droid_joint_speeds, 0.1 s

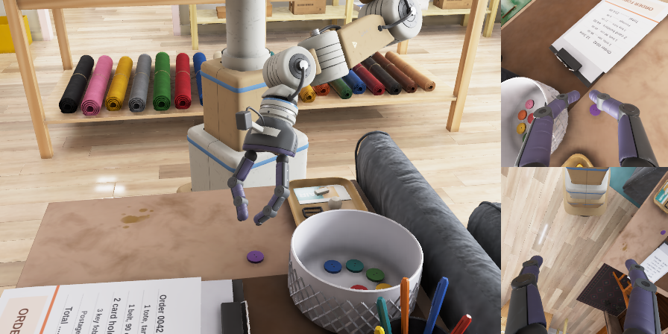R joints 125 -12 -99 74 -84 38 86, 347 2 438, 0 0 -100, 0 100 0, 126, tips 0 -74 146, 0 74 147. L joints -19 26 12 104 -8 -52 118, 362 520 103, 56 34 -76, 31 -93 -18, 14, tips 0 15 146, 0 -15 147. Torso joints 610. Camera 727 1023 538, -51 -70 -49, -81 59 0

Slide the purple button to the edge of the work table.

[0.00, 0.00, 0.00, 0.00, 0.00, 0.00, 0.00, 0.00, 0.000, 0.000, 0.000, 0.000, 0.000, 0.000, 0.08, -0.37, -0.18, -0.74, 0.69, 1.02, 0.04, 0.89, 0.000, 0.000, 0.000, 0.000, 0.000, 0.000, 0.000]
